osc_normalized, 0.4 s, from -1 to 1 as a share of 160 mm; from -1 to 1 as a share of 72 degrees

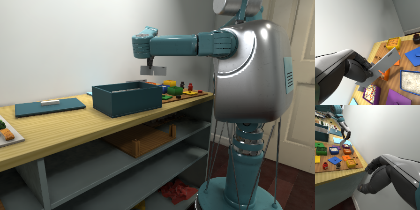R 499 -372 1041, -5 32 -95, 81 57 15, 48, tips 15 15 124, 21 78 126, 4 78 125. L 605 96 962, 5 -3 -100, -77 63 -6, 0, tips 16 -41 123, 24 -53 126, 6 -53 124. Base. Camera -266 1022 1068, 63 -73 -27, -75 -66 2

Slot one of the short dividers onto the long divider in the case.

[0.000, 0.000, 0.000, 0.000, 0.000, 0.000, -0.01, 0.000, 0.000, 0.000, 0.000, 0.000, 0.000, 0.000, 0.000, 0.000, -0.264, 0.489, 0.057, -0.001, 0.004, -0.220, 1.00, 0.000, 0.000, 0.000, 0.000, 0.000, 0.000, 0.000, 0.000, 0.000, 0.000, 0.000, 0.000]
